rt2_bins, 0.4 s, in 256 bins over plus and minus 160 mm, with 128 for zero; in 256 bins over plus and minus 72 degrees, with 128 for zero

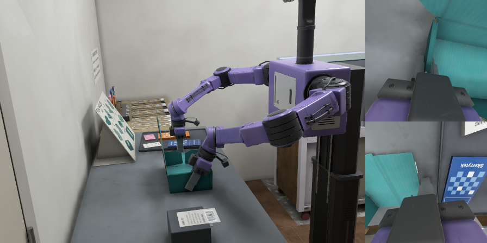R 512 -305 12, 0 -1 -100, 2 -100 1, 0. L 537 106 26, 51 -1 -86, -4 -100 -1, 13. Base. Camera 702 1282 624, -13 -95 -28, -99 15 -6

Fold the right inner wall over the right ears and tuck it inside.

0 128 129 130 129 110 129 255 128 128 128 128 128 128 237 128 128 128
